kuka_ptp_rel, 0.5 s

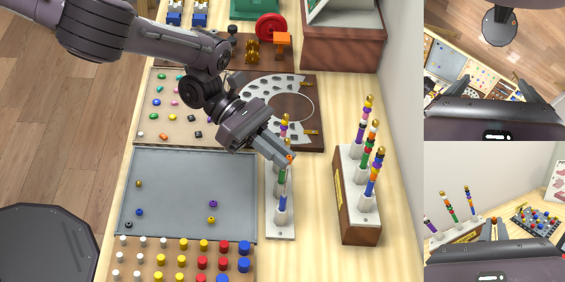R joints 86 59 -122 87 -65 -74 9, 530 -569 180, 41 -87 -28, -90 -44 3, 12. L joints 155 7 -109 116 -46 53 -150, 304 -52 413, 0 0 -100, 0 100 0, 110. Torso joints 857. Base. Camera 85 -1170 922, 32 65 -69, 90 -43 2

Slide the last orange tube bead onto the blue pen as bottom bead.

R: PTP_REL {A1 -1.44, A2 -1.24, A3 -0.68, A4 -1.54, A5 1.92, A6 0.18, A7 -0.01}
R: GRIP(8.7)
